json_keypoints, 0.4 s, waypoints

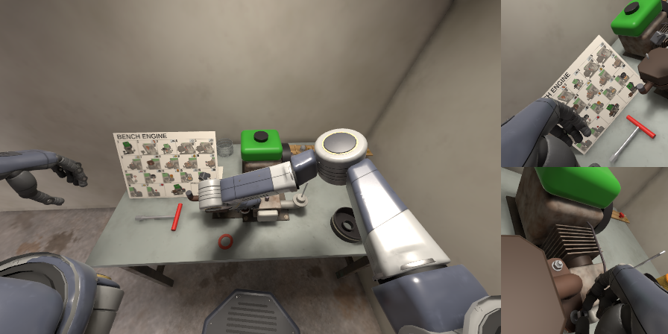R 426 50 119, -1 -2 -100, 73 -68 1, 2, tips 18 34 106, 19 58 108, 7 44 66, -10 42 59, -21 41 54. L 297 437 362, 0 -1 -100, -99 17 0, 35, tips 15 -22 124, 21 -72 126, 4 -72 125, -13 -73 121, -28 -74 110. Base. Head 5 47. Camera 112 9 676, 68 5 -73, 8 -100 0
{"right": {"points": [426.7, 52.7, 239.1, 417.8, 57.7, 119.0, 433.8, 42.7, 119.2], "thumb": [17.9, 34.0, 106.2], "index": [18.7, 58.0, 107.5], "middle": [6.8, 43.9, 66.0], "ring": [-9.7, 41.8, 58.8], "little": [-21.4, 40.7, 53.7]}, "left": {"points": [296.8, 437.7, 481.8, 269.4, 441.6, 361.8, 323.8, 432.3, 361.8], "thumb": [14.7, -21.8, 124.1], "index": [21.1, -72.2, 125.6], "middle": [4.3, -71.9, 125.2], "ring": [-12.7, -72.9, 121.4], "little": [-27.9, -74.4, 109.7]}, "base": [0.0, 0.0, 0.000], "head": [0.081, 0.821]}

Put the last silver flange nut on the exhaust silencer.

{"right": {"points": [426.5, 53.2, 233.3, 417.2, 57.2, 113.3, 432.3, 43.4, 113.4], "thumb": [18.4, 36.8, 104.9], "index": [18.8, 54.9, 106.0], "ring": [-9.8, 42.0, 58.5], "little": [-21.0, 40.7, 53.7]}, "left": {"points": [296.8, 437.4, 481.9, 269.4, 441.4, 361.9, 323.9, 432.1, 361.9], "thumb": [15.0, -21.4, 124.9], "index": [21.0, -72.1, 125.7], "middle": [4.3, -71.5, 125.4], "ring": [-12.7, -73.0, 121.3], "little": [-28.5, -73.7, 109.5]}}
